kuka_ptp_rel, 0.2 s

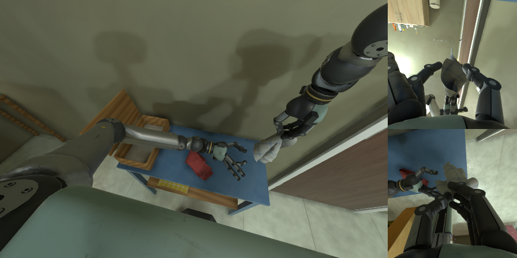R joints 138 41 -125 117 -74 30 -105, 470 -229 366, 1 1 -100, -10 -99 -1, 0, tips 0 -10 145, 23 0 146, 0 6 148, -23 -2 146. L joints 58 30 -104 93 9 25 -35, 454 -146 166, -1 -100 -8, 100 -1 0, 40, tips 0 30 145, 23 -103 128, 0 -28 147, -23 -101 131. Torso joints 788. Base. Camera 129 17 728, 60 14 -79, 23 -97 0

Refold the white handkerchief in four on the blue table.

R: PTP_REL {A1 -0.06, A2 -0.03, A3 0.01, A4 0.04, A5 0.05, A6 -0.07, A7 0.08}
L: PTP_REL {A1 -1.43, A2 -1.49, A3 0.15, A4 -1.50, A5 1.92, A6 0.72, A7 0.05}
L: GRIP(40.1)
